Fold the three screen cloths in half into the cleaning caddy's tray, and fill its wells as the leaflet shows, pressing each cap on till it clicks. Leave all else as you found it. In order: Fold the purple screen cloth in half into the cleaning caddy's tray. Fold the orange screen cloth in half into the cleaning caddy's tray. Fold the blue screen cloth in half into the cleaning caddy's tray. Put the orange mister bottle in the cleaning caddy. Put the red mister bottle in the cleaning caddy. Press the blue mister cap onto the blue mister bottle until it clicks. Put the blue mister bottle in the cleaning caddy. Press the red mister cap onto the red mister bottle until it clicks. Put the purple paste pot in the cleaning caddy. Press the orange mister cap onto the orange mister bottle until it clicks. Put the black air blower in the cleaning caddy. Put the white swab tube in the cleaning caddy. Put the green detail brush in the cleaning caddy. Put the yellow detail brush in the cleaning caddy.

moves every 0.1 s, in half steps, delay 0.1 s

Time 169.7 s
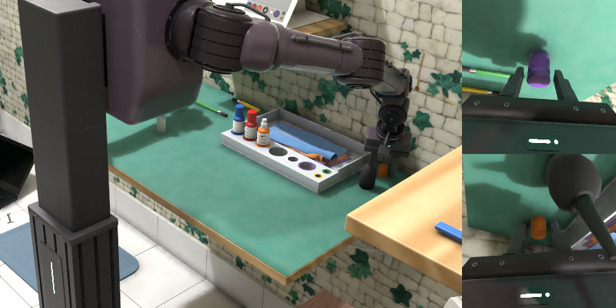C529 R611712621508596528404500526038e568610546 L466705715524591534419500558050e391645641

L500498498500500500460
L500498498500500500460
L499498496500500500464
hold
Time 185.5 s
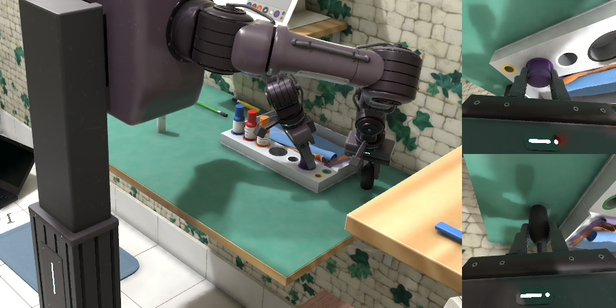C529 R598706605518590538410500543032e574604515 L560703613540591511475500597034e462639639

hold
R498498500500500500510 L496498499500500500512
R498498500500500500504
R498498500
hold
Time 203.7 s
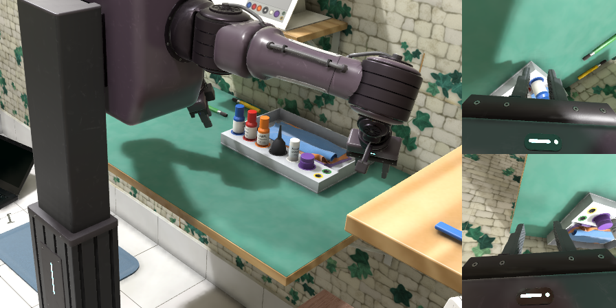C529 R591687575518586547406500535047e562595475 L493695653529587541492460591028e411621666

L465516585516504512500e467474503
R498498500 L468516581516504512500
L469514575514504511497
L475512558510504508500
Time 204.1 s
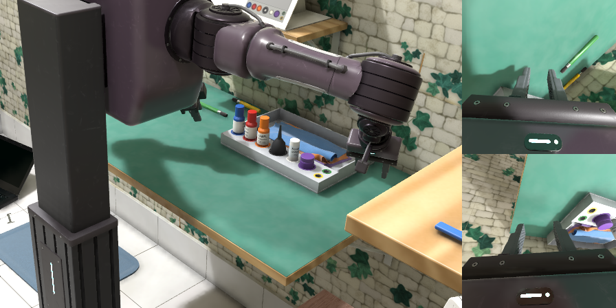C529 R591687575518586547406500535047e562595475 L487699669523584549499450586028e403615667

L484508537507502506497
L490502518
L497498505502500500500
hold
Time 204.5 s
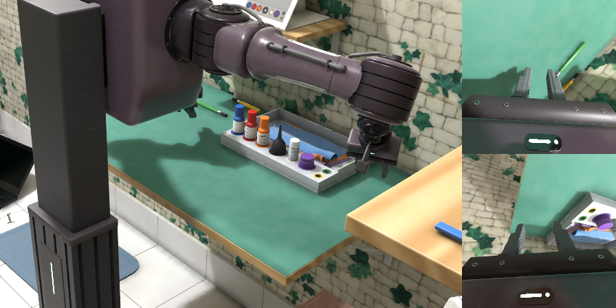C529 R591687575518586547406500535047e562595475 L483701679520582553503445583025e400613666

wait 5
L498500498
hold
hold
hold
Le498506498
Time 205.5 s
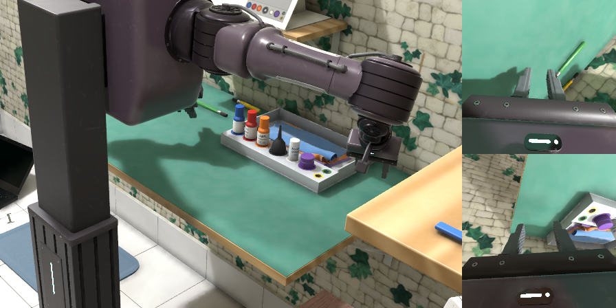C529 R591687575518586547406500535047e562595475 L483701679520582554503445583025e400614666

Le488522487
L498500498e480536481
Le478538479
L498498500e479538475
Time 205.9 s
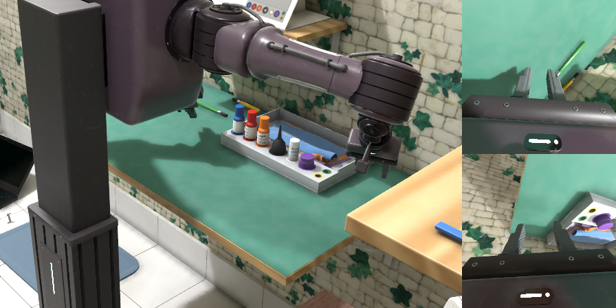C529 R591687575518586547406500535047e562595475 L483701679520582554503445583025e397618664

Le479538473
Le480540471
Le482540469
Le482540468
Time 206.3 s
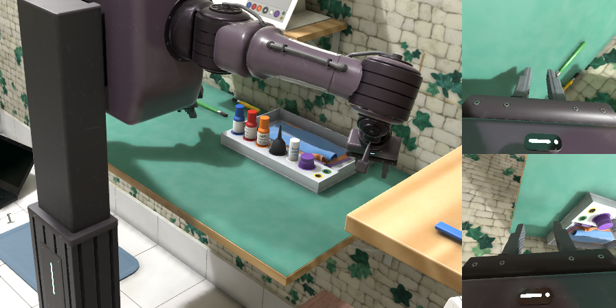C529 R591687575518586547406500535047e562595475 L483701679520582554503445583025e392626658

Le483540464
Le484540462
Le486538460
Le487538458
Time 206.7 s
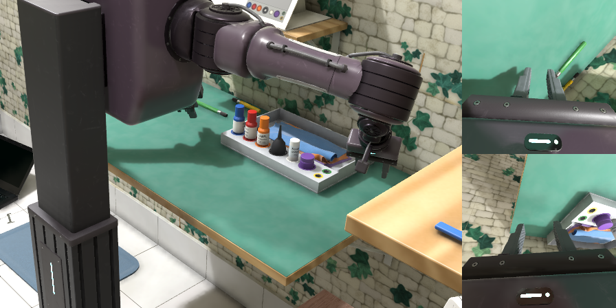C529 R591687575518586547406500535047e562595475 L483701679520582553503445583025e388635650

Le489536457
Le491534455
Le493532456
Le497530458
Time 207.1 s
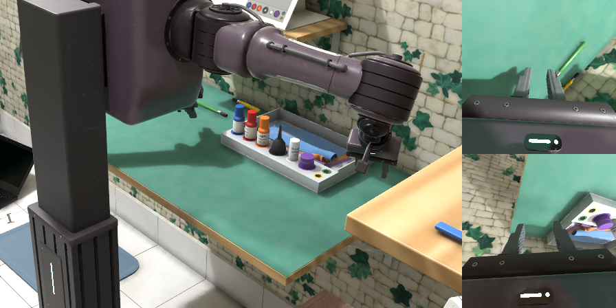C529 R591687575518586547406500535047e562595475 L483701679520582553503445583025e385643640

Le498528461
Le500526461
Le504524462
Le506522464
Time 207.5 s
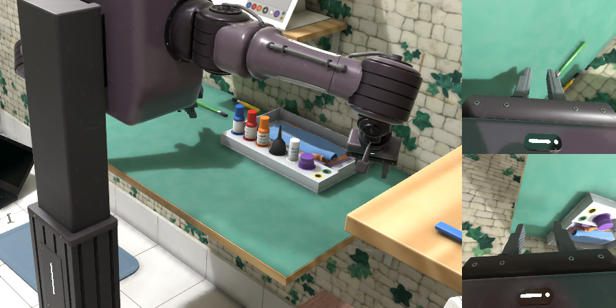C529 R591687575518586547406500535047e562595475 L483701679520582553503445583025e384649630

Le510522465
Le510516473
hold
hold
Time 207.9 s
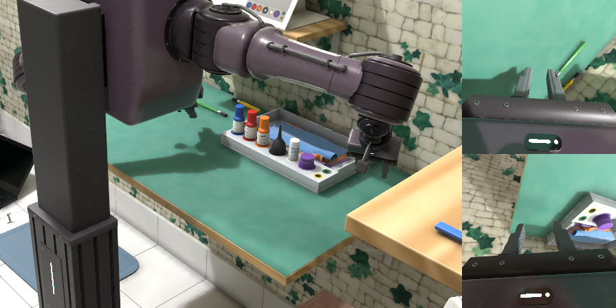C529 R591687575518586547406500535047e562595475 L483701679520582553503445583025e386654622

hold
L501500506499502504500
L503502513498506510500
L507504522498510518500
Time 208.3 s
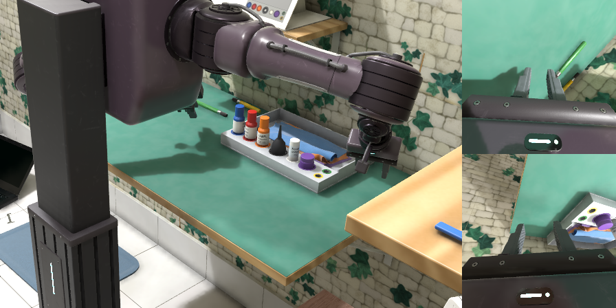C529 R591687575518586547406500535047e562595475 L483701679519582553505445583025e386654622

L510506529496512526500
L511506533496512528500
L511506533494512529500
L511506533494514529500
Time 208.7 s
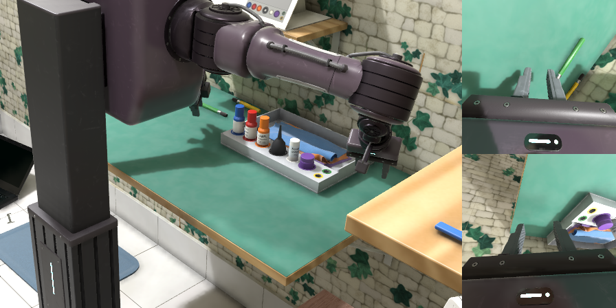C529 R591687575518586547406500535047e562595475 L486703685508586550521449584025e397658624

L513506534496514530500
L511506535496514530500
L511504535496514530500
L513504536496514530500
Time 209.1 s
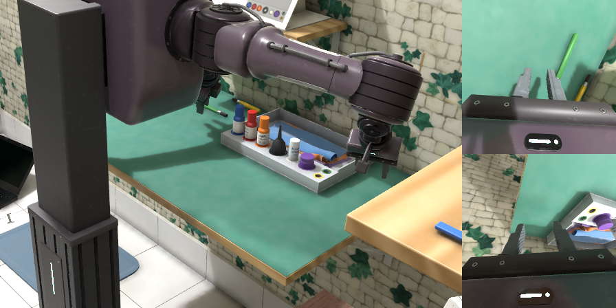C529 R591687575518586547406500535047e562595475 L489704693493588547541460582025e410659631

L513504536494514529500
L511504535494514527500
L511504535496514528500
L511504533496514528500
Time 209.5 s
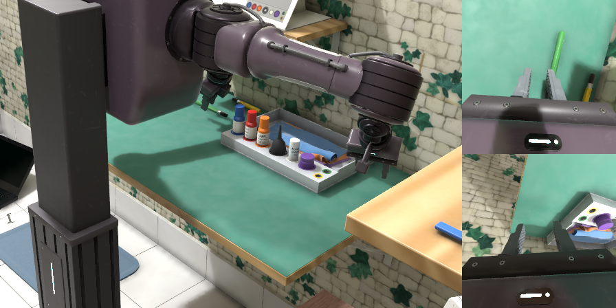C529 R591687575518586547406500535047e562595475 L492706701478587545557475578025e423655638

L510502531496512526500
L507500524496510520500
L504500517497506514500
L500500508
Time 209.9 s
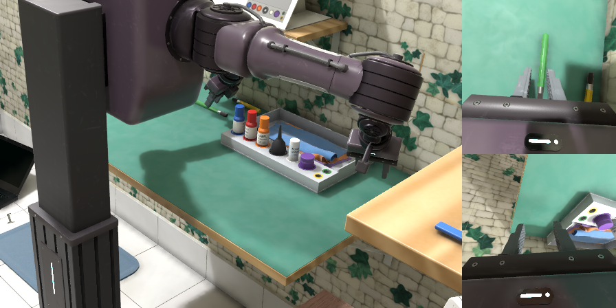C529 R591687575518586547406500535047e562595475 L495707708465582545568489573025e434649644

L498498502500502500500
hold
hold
L498502502
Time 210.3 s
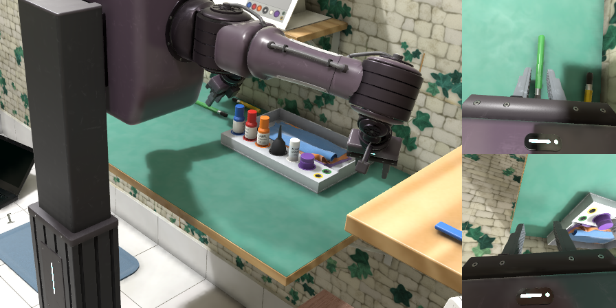C529 R591687575518586547406500535047e562595475 L495707709464582545569492572025e436648645

L496504501
L495508503
L495510505500500500497
L495512505
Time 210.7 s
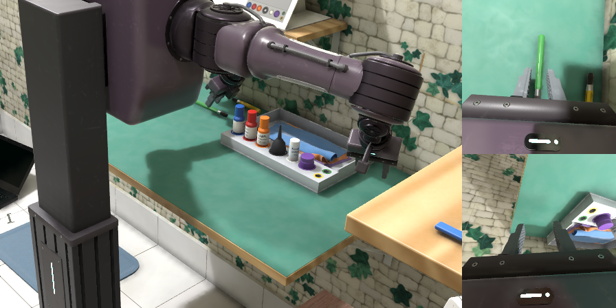C529 R591687575518586547406500535047e562595475 L495708709464582545569492572025e436648645

L495514505
L495512505
L493510503
L493510503
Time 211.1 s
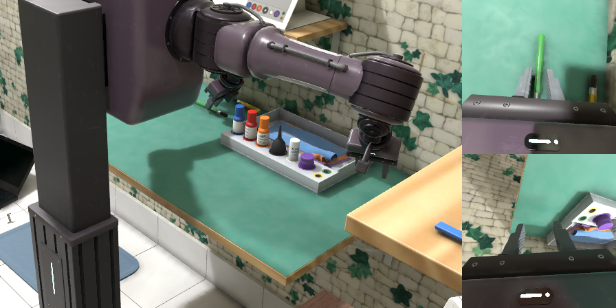C529 R591687575518586547406500535047e562595475 L495711711463582545569492572022e436647646

L496506501
L498502502
hold
hold
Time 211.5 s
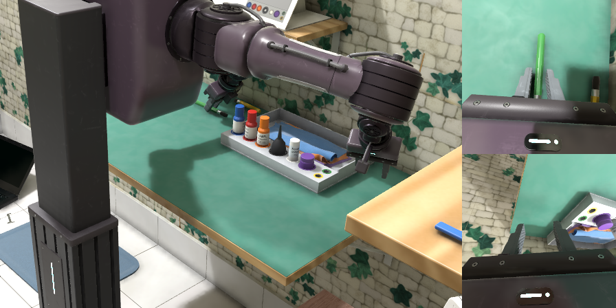C529 R591687575518586547406500535047e562595475 L494713711464582545569492572022e437647646

hold
L497498497500500500478
hold
hold
hold
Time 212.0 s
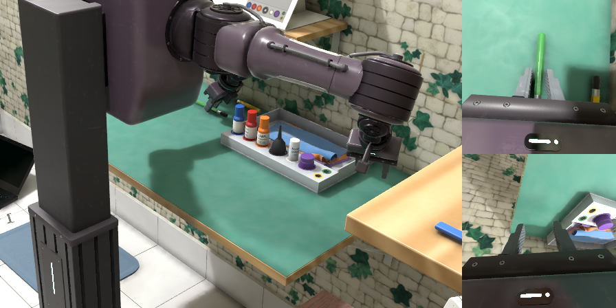C529 R591687575518586547406500535047e562595475 L494713711463582545569492572022e437647646

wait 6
L496500501
hold
hold
L491484496
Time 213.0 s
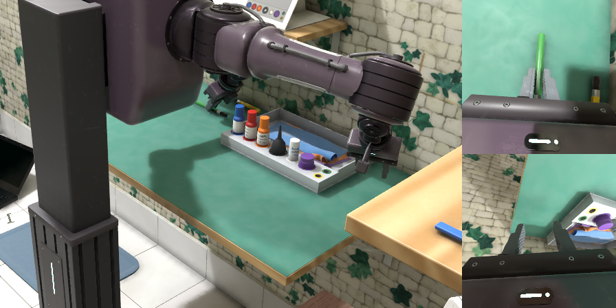C529 R591687575518586547406500535047e562595475 L494713711463581545569492572013e437647646

L485470486500500498500
L479466463500496490500
L474466441498490483500
L471470428494488478500
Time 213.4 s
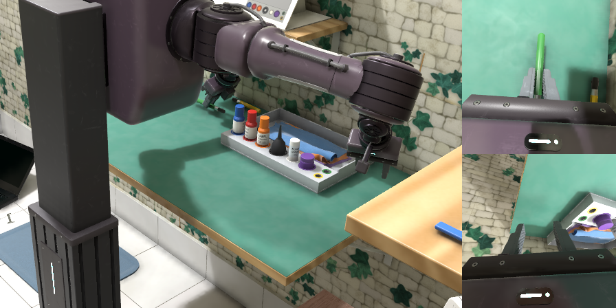C529 R591687575518586547406500535047e562595475 L492708708466583544568489572013e430650644

L470476422495484474500
L471480418496482472500
L475480419496484472500
L484482423494484472500
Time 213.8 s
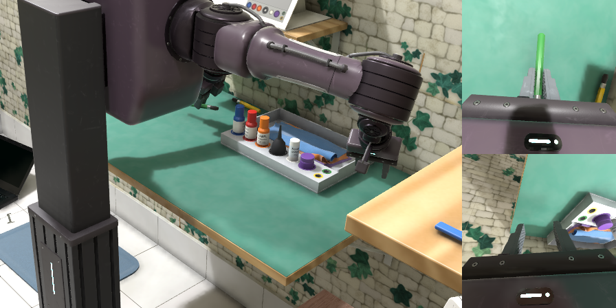C529 R591687575518586547406500535047e562595475 L485702691478590539557480580013e418660629

L493484427494484472500
L503486431496484472500
L512486435496484472500
L519488439494484472500
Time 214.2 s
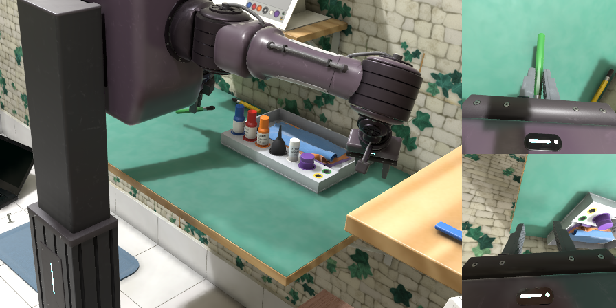C529 R591687575518586547406500535047e562595475 L484698674494594533541472587013e410665614

L527488440494484472500
L533488442496484472500
L537490445496484472500
L537490445494484472500
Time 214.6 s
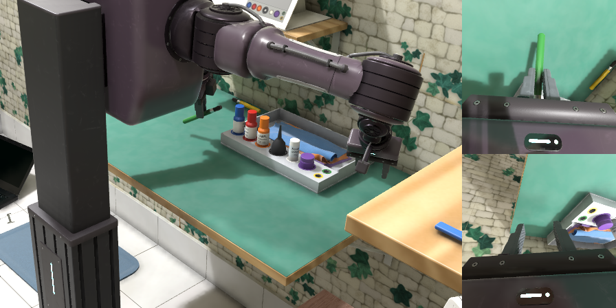C529 R591687575518586547406500535047e562595475 L490695661510595530524469592013e407666604

L537490445494484470500
L537488445496484471500
L537488445496486472500
L536488446496486472500
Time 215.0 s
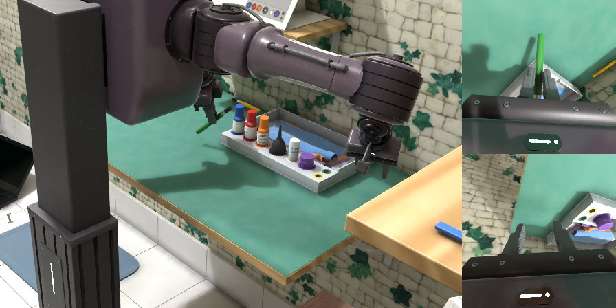C529 R591687575518586547406500535047e562595475 L499693649527592529505469595013e402665602

L538488447496484471500
L541486445494484470500
L541486443494486470500
L545486442496486472500
